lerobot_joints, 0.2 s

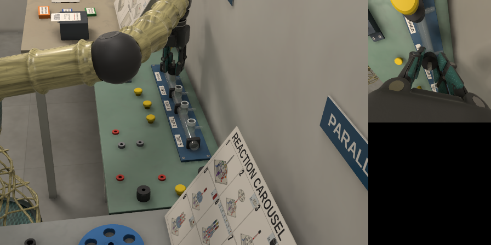R joints 107 12 80 88 -73 -84 8, 731 153 100, 0 0 -100, 91 -41 0, 31. Torso joints 472. Camera 616 -1268 881, 9 81 -58, 100 -7 7
{"j1.pos": 107.3, "j2.pos": 12.3, "j3.pos": 80.0, "j4.pos": 88.5, "j5.pos": -72.7, "j6.pos": -84.5, "j7.pos": 8.3, "grip.pos": 28, "t1.pos": 472.0}

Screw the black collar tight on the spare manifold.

{"j1.pos": 109.1, "j2.pos": 11.9, "j3.pos": 77.5, "j4.pos": 88.4, "j5.pos": -70.8, "j6.pos": -82.6, "j7.pos": 34.0, "grip.pos": 23, "t1.pos": 472.5}
